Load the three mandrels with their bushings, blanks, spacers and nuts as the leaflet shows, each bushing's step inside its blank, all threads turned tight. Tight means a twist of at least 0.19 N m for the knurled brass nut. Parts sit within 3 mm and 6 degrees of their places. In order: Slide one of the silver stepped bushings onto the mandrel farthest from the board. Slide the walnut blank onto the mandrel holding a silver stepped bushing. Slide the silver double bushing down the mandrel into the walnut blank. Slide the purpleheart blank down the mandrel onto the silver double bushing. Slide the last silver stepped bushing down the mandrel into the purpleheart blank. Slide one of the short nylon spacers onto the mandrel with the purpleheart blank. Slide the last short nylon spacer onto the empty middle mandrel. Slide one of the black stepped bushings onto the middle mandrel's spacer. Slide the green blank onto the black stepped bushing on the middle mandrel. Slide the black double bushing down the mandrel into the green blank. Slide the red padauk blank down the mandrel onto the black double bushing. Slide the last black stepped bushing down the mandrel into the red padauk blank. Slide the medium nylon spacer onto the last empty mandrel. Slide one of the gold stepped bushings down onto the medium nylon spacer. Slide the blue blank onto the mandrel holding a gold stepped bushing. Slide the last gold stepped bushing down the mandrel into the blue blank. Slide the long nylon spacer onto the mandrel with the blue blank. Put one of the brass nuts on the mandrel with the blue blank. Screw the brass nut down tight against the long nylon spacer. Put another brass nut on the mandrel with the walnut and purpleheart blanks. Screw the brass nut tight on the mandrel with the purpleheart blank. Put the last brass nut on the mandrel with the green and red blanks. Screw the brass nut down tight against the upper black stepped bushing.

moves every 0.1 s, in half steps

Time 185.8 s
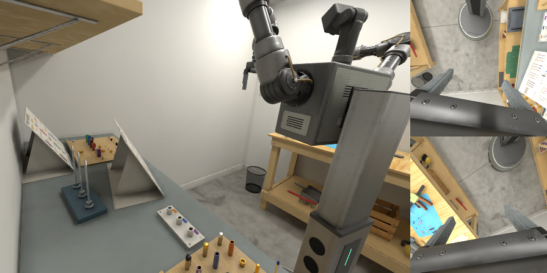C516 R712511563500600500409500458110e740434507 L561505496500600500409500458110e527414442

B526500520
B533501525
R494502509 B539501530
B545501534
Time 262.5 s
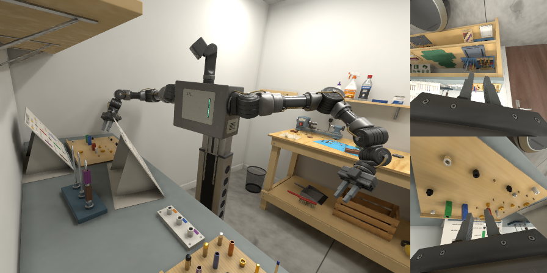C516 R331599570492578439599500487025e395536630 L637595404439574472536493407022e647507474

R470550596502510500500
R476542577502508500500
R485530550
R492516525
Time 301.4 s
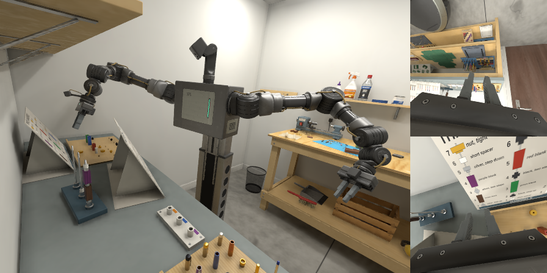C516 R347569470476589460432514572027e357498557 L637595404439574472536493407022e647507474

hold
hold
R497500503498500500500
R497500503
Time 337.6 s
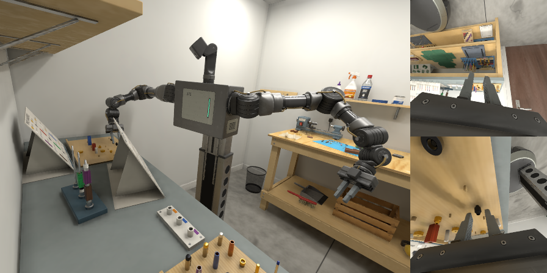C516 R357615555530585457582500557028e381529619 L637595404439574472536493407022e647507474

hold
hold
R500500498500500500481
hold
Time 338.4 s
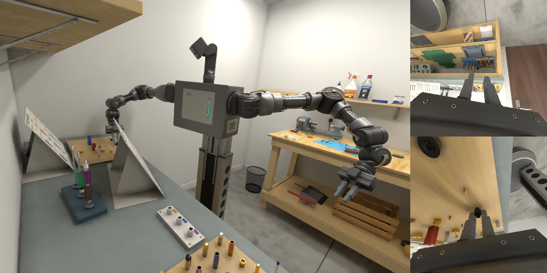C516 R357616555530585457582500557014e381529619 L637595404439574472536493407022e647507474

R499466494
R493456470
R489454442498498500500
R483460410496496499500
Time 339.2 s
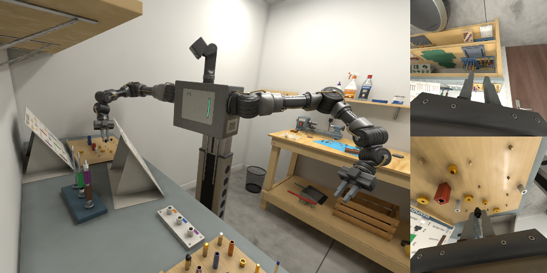C516 R353603528531584455580502560014e369525605 L637595404439574472536493407022e647507474

R501470385491494502500
R506470384491494502500
R510468383491494502500e465476427
R516466385494494501500
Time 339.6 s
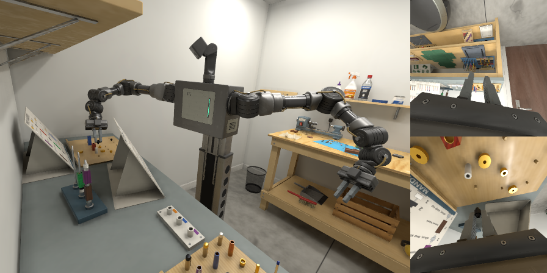C516 R355596502532581451577507563014e362521591 L637595404439574472535493407022e647507474

R520462386494494501500
R525462389496494501500
R529460392496496501500
R535458393498496502500e482472418
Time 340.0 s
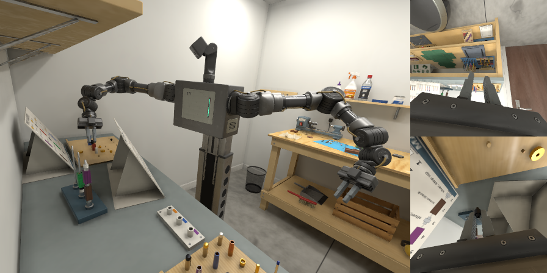C516 R360589480534580450575509565014e356517575 L637595404439574472535493407022e647507474

R538456394500494502500
R544456397502494500500
R547456400502496500500
R551456403504496499500
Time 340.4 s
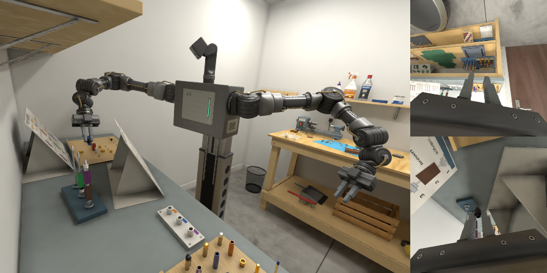C516 R367581462535581452573509568014e354512557 L637595404439574472536493407022e647507474

R553456403506496499500
R555458404506496499500e514462394
R555460404506496499500
R557460404506496499500
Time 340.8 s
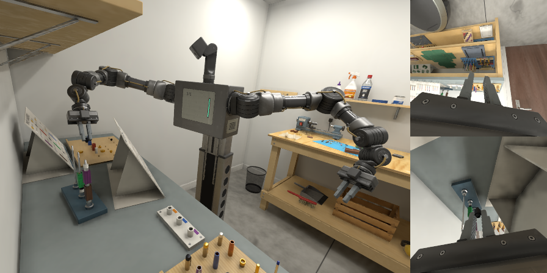C516 R379572441537583458571504571014e357505536 L637595404439574472536493407022e647507474

R557464402506498499500
R554470399506498499500
R550476397506498499500
R545482393504498501500
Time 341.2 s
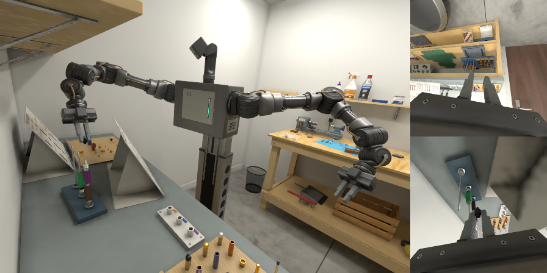C516 R388567424538584462570501572014e364501514 L637595404439574472536493407022e647507474

R540490396504498501500
R529496410
R518502430
R507502459
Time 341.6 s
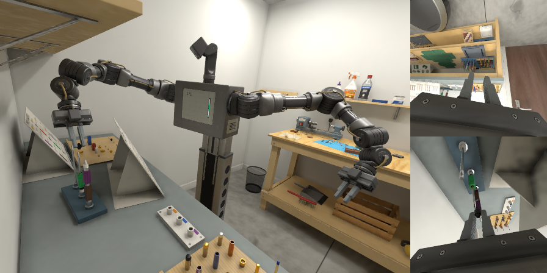C516 R394566406539585464569500573014e376500495 L637596404439574472536493407022e647507474

R502502482
hold
hold
hold
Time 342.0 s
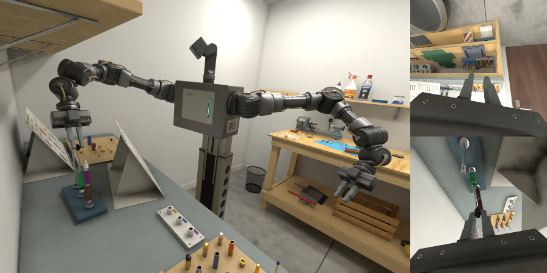C516 R394566404538585463569500572014e378500493 L637595404439574472536493407022e647507474

hold
hold
R498504500
R498508502
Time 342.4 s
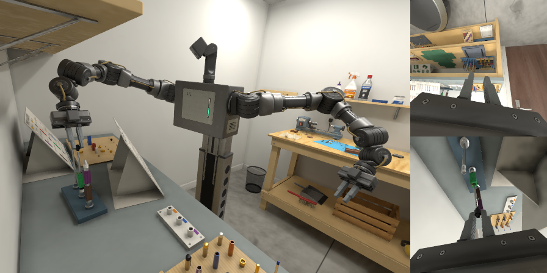C516 R394567403538585464569500572014e378500493 L637595404439574472536493407022e647507474

R500510502
R500510500
R500512500
R500512500e500502500
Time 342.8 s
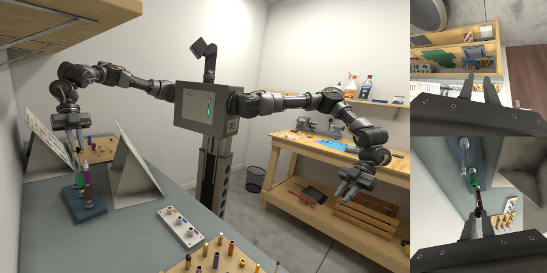C516 R395569403538585464569500572014e378502492 L637595404439574472536493407022e647507474

Re500498502
hold
hold
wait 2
R500520502
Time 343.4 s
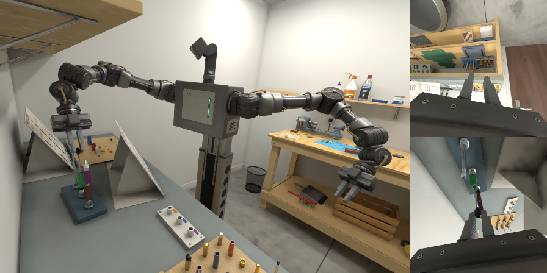C516 R395569403538585463569500572014e378502493 L637595404439574472536493407022e647507474

R500542502
R500570500
R498582500
R498574502
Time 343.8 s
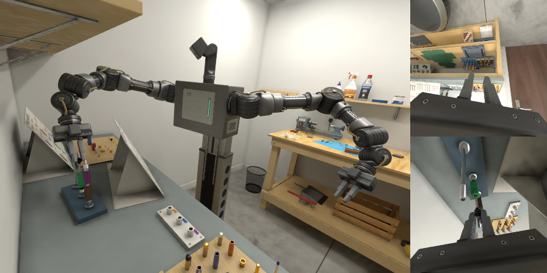C516 R395581403538585464569500572014e377509492 L637595404439574472536493407022e647507474

R500556502
R500536500
R500522500
R500512500
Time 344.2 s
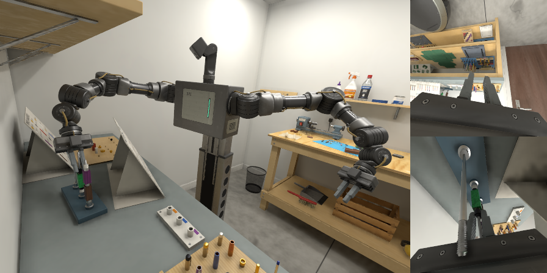C516 R394589403538585464569500572013e377514491 L637595404439574472536493407022e647507474

hold
hold
R500500500500498500510
hold
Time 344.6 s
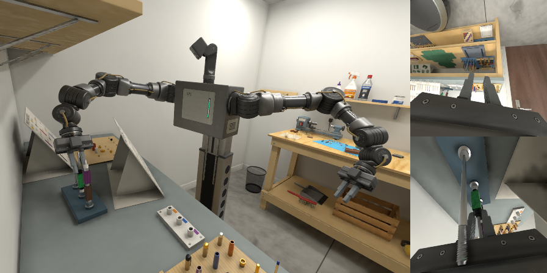C516 R394590404538585464569500573016e377515491 L637595404439574472536493407022e647507474

hold
hold
R500496502
R500482502
R498462502500500500509
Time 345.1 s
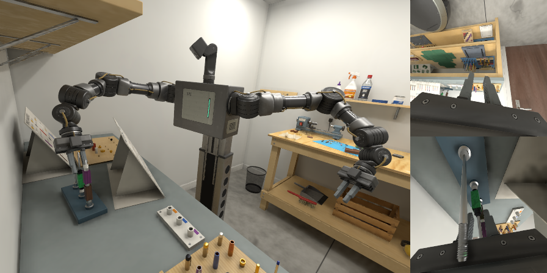C516 R394589404538585464568500573023e377514491 L637595404439574472536493407022e647507474

R490440508498500500500
R481426520498502502500e485450529
R466416540495502505500e468440558
R454418557492502508500e457444581
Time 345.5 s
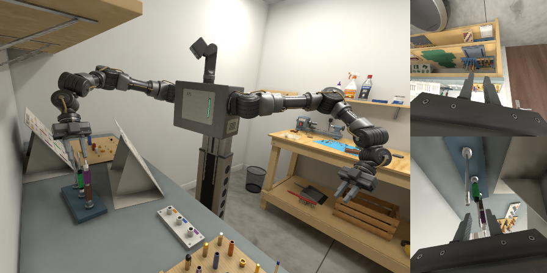C516 R391576407537585462569502572032e373505497 L637596404439574472536493407022e647507474

R442434577487500511500e448454601
R439452587484500515500
R438472595484502517500
R439484599482502516500
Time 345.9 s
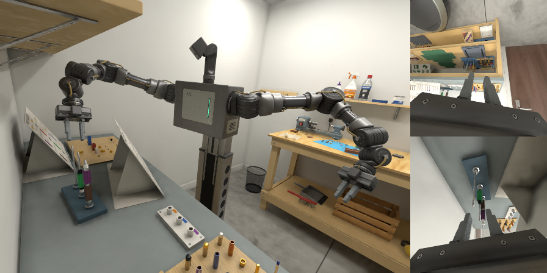C516 R380565423528584453569516571032e363498519 L637595404439574472535493407022e647507474

R440498601482500516500
R442508602482500516500
R444518602486500515500
R446524603487502511500e486526626
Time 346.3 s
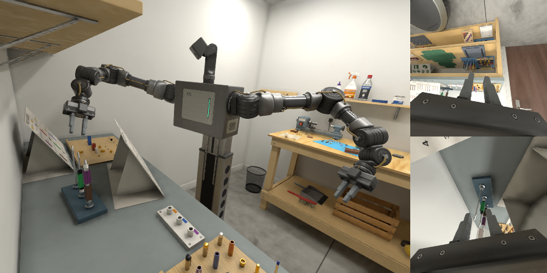C516 R368566443519580443567532567032e356503545 L637595404439574472535493407022e647507474

R450530602490502506500
R452534604
R454538602499500496500
R456544603502500492500
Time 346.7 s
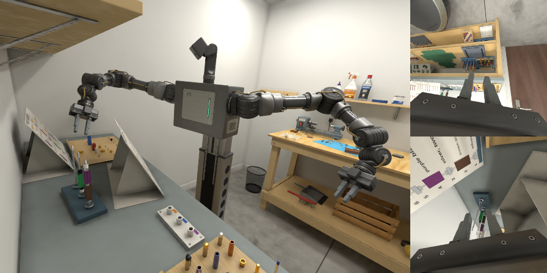C516 R359572463516578439566537565032e356509567 L637595404439574472535493407022e647507474

R459548601505500489500
R459548601507500485500
R460550602513502480500
R462552602515502479500
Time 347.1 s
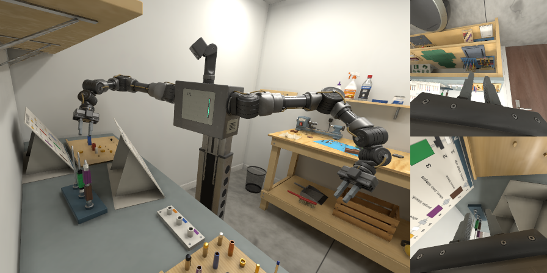C516 R351582483524579443570527566032e358515580 L637595404439574472535493407022e647507474

R463554600515502479500
R463556600515500479500e505506513
R463556600515502479500
R463554598512502482500
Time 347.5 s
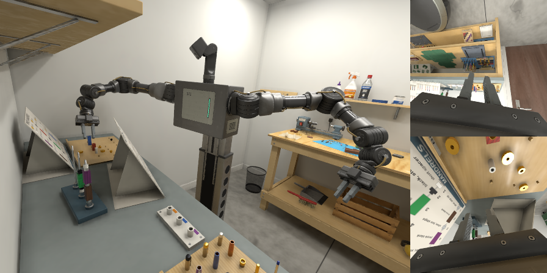C516 R343592503535579450573510567032e359518584 L637595404439574472536493407022e647507474

R464556596509502486500
R465554592507500489500
R468544579506500493500
R474532562
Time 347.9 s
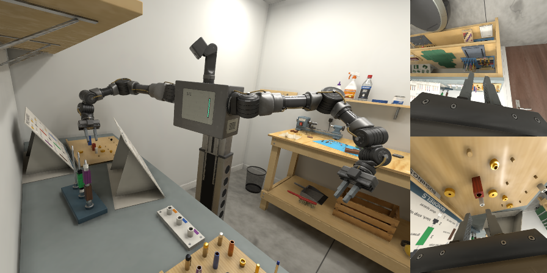C516 R337601519541579453574501567032e359520584 L637595404439574472535493407022e647507474

R484518535e498514498
R495508515e502514500
R499502504
hold
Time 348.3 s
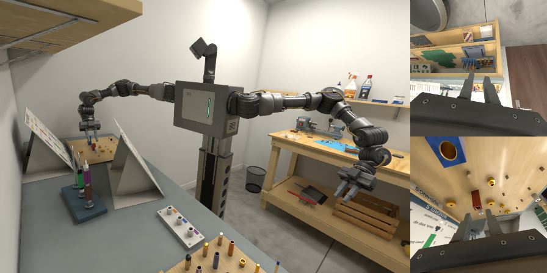C516 R334605526541579454574500567032e359522584 L637595404439574472536493407022e647507474

hold
hold
R500522500
R500544500
